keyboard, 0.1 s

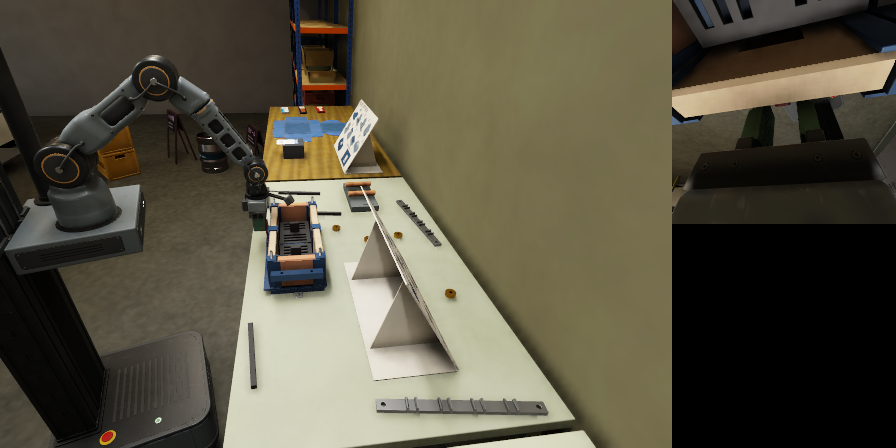R -238 599 1002, -2 100 -1, 12 -1 -99, 28. Base. Camera 682, 1 51 86, 100 -2 0

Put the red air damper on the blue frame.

> d1 r18 s2 x28
